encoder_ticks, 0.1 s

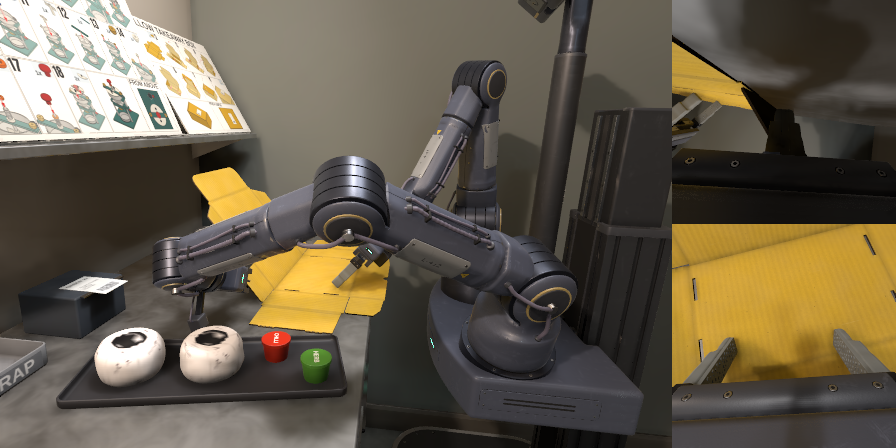R joints -77 34 -38 137 -82 27 130, 375 -74 18, 63 -14 -77, -22 -98 0, 110. L joints 17 59 21 62 21 76 74, 577 82 35, -17 -85 -49, 99 -16 -6, 0. Torso joints 354. Base. Camera 290 839 365, 12 -96 -24, -99 -13 3
1172,2437,1615,3602,1116,2350,3525,110,2237,2716,2287,2749,2291,2918,2889,0,354,0,0,2048

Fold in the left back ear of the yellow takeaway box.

1184,2447,1613,3601,1097,2327,3531,110,2262,2618,2306,2916,2303,2778,2821,1,352,0,0,2048
